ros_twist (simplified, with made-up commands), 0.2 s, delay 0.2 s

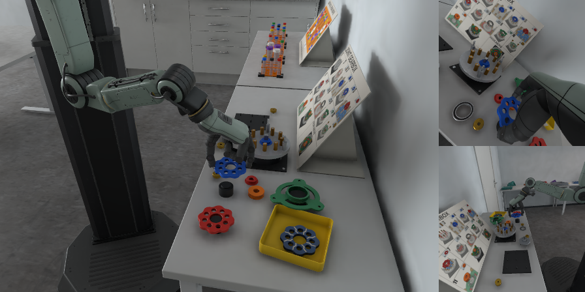R 354 371 86, 0 0 -100, 30 95 0, 52, tips 20 7 149, 20 104 150, 8 53 78, -14 50 70. Base. Camera 1046 167 603, -81 20 -54, 25 97 -2

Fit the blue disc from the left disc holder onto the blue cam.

twist: {linear: {x: -0.151, y: 0.192, z: 0.088}, angular: {x: -0.01, y: 0.01, z: -0.17}}
gripper: {position: 0.038}
thumb: {thumb_x: 0.000, thumb_y: 0.000, thumb_z: 0.000}
index: {index_x: 0.000, index_y: 0.000, index_z: 0.000}
middle: {middle_x: 0.000, middle_y: 0.000, middle_z: 0.000}
ring: {ring_x: 0.000, ring_y: 0.000, ring_z: 0.000}
cmd_vel: {linear: {x: 0.000, y: 0.000}, angular: {z: 0.00}}
